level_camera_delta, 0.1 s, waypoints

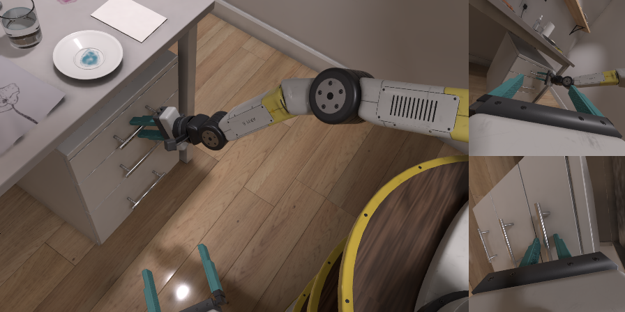R -160 1043 739, -79 50 35, -42 -86 28, 34. L -31 882 306, -30 7 95, 86 -40 30, 110. Camera 1066, 8 84 53, 100 -9 0

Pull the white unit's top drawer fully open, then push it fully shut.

R509495496499499499500 L500500500500500500500
